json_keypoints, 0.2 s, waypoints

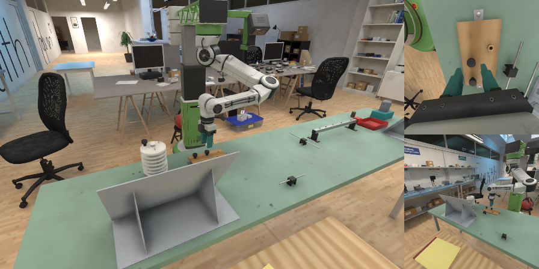R 605 -85 82, 0 -1 -100, 96 29 -1, 42. Base. Camera 1511 -353 616, -86 23 -45, 26 97 0
{"arm": {"points": [605.7, -84.8, 202.0, 575.5, -94.6, 82.2, 635.0, -76.4, 81.8]}, "base": [0.0, 0.0, 0.000]}

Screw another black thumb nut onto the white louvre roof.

{"arm": {"points": [603.8, -82.3, 186.7, 574.5, -92.3, 66.7, 633.3, -72.0, 66.8]}, "base": [-0.1, -0.1, 0.000]}
